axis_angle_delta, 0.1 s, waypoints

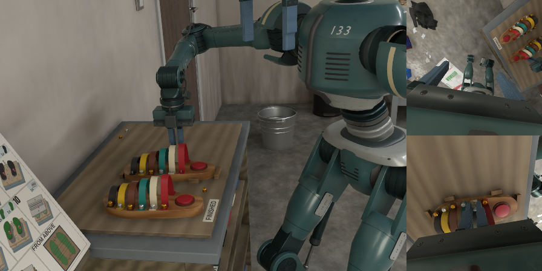R 390 -292 75, -1 0 -100, -77 64 1, 10. L 390 146 444, 0 0 -100, 0 -100 0, 110. Base. Camera 897 823 605, -43 -82 -38, -87 49 -7

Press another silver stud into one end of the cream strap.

right position: 0.1 -0.1 -1.1; rotation: -0.73 -0.37 0.58 0.3; gripper: 0.0
left position: 0.0 0.0 0.0
base: 0.0 -0.1 0.0
